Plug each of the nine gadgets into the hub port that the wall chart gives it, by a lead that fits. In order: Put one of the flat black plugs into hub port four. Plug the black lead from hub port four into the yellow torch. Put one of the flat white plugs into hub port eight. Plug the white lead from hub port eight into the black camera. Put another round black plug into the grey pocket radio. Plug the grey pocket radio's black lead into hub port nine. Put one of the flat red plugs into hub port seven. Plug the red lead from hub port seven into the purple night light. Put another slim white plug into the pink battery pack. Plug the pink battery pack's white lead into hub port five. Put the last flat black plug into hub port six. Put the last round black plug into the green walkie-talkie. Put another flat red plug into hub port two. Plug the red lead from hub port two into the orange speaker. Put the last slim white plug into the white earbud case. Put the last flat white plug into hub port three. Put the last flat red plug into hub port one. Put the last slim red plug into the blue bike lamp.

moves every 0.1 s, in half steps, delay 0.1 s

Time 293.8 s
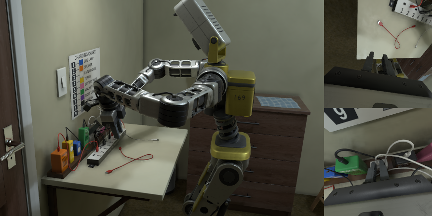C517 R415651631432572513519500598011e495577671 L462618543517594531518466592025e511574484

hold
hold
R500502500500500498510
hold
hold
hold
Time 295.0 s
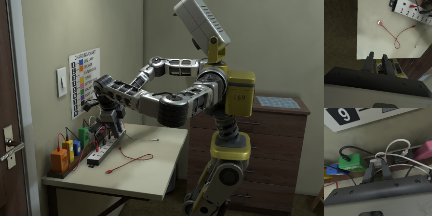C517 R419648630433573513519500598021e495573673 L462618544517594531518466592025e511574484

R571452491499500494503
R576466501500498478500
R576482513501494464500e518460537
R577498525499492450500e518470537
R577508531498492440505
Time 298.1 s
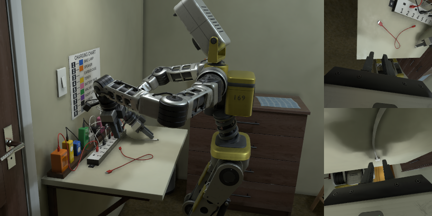C517 R492663652574567509488500599026e501589686 L462618543517594531518466592025e511574484

R510516501
R506510501
hold
R500502500
R498500500500500500474
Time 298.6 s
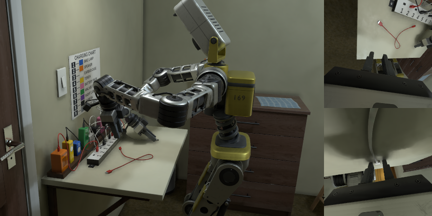C517 R495666653574567507490500599026e502591687 L462618544517594531518466592025e511574484

hold
R500500500
hold
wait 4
R500492500
R498480498500500502500
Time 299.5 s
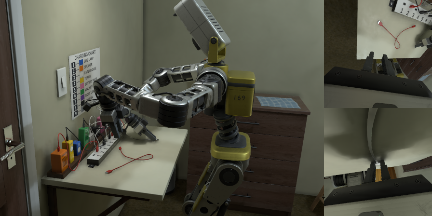C517 R495666653574567507490500599015e502591687 L462618543517594531518466592025e511574484

R489464491501502508500
R478452482502502516500
R461446468501504530500e495442509
R445442455502506540500
R437442448503508548500
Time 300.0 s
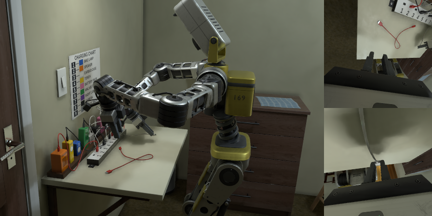C517 R490657649565576507492498600015e501582690 L462618544517594531518466592025e511574484

R433444446501508550500
R428454445501508552500
R426466441503508552500
R426482437503508550500e488464463
R422494437501508550500e485472453
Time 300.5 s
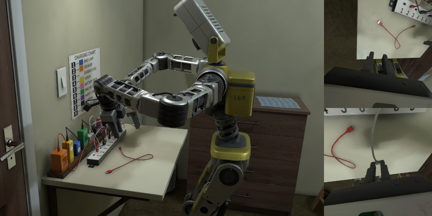C517 R472644634525597506501494600015e499568686 L462618544517594531518466592025e511574484

R420500437501508552500
R420500437503508552500
R420498435503508552500
R422500437503508552500
R424506445503508552500
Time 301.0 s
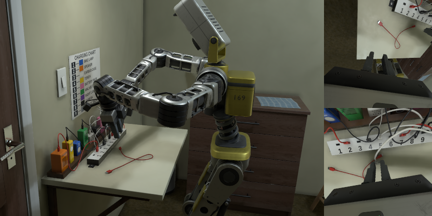C517 R451643617479598508511495599015e496563672 L462618544517594531518466592025e511574484

R429514454503506550500e494508434
R441526473502506546500e495522452
R455536488502506540500e495546472
R474542498501504528500e497550488
R488542503502502516500e498550498 Le500500500
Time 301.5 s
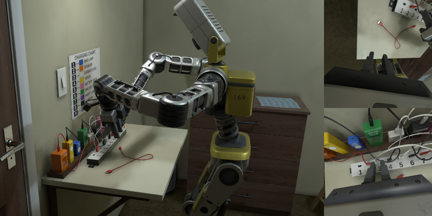C517 R434647607441580512519499598015e494568657 L462618543517594531518466592025e511574484

R494532505e501542506
R498522504e501532506
R500510502e500514502
hold
hold
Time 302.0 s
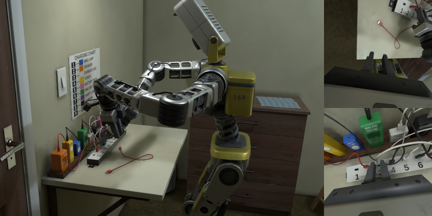C517 R433654607436576513519500598015e494577658 L462618544517594531518466592025e511574484

hold
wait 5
R500504500
R500508500500500502500
R502512500
R502514500
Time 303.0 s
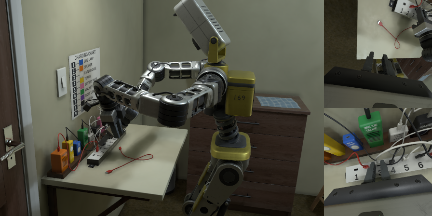C517 R433655607436576513519500598015e494578657 L462618543517594531518466592025e511574484

R502516500
R502522500e502522500
R502526500e502532500
R504530500e505530506
R504530500
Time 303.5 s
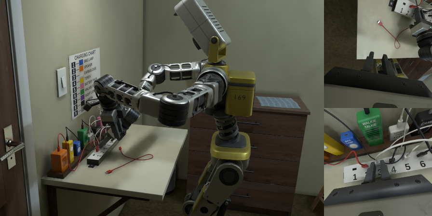C517 R433657607434574513520500598015e494581657 L463618544517594531518466592025e511574484

R504528500
hold
R504526500
R502514500
R500502500
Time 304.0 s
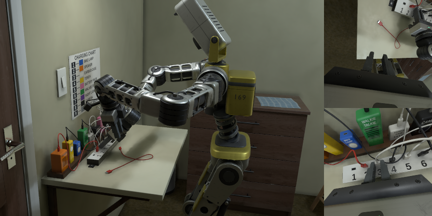C517 R433658607433573514520500598015e494583658 L463618544517594531518466592025e511573484

R498500500
hold
hold
R500500500
hold
hold
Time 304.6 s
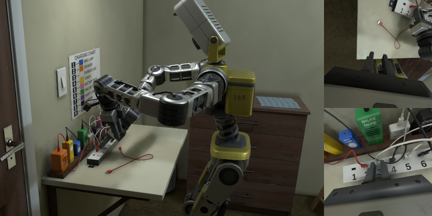C517 R433658607435575513519500598015e494583658 L462618543517594531518466592025e511573484

R500500500500500500510 L498504504498508500500
L499510508492518501503
R506494499 L497520514484532502500
R514484499 L494526519480544502500
R526470496 L492530521476552502500
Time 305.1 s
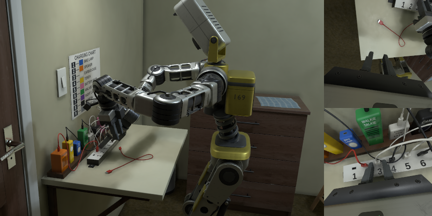C517 R434657607435575513520500598025e494582659 L462621546521596520534473590028e506574486

R539462492 L494532523474554502500
R555452491500500498500e497462510 L494532523474554502500
R566450496e498456518 L494532523474554504500
R568452516495498492500 L494530523474554504500
R562458544493498487500 L494530525474554502503
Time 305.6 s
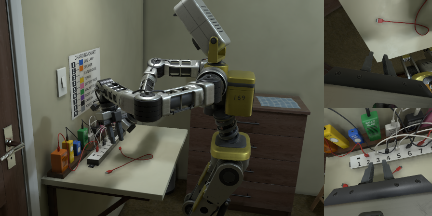C517 R447646606436576512519500598025e494574662 L460629551520597487575494566028e491576498

R556464577488498481500e522460606 L494532525474556502500e459500552
R553470597486496477500e541460631 L492532525476556502500e465484556
R552470608484496475500e557468637 L492530525476554504500e463474554
R551472610483496473500e575472635 L494530523474554504500e465478558
R549472610483496473500e591476628 L494532523474554502500e469492557
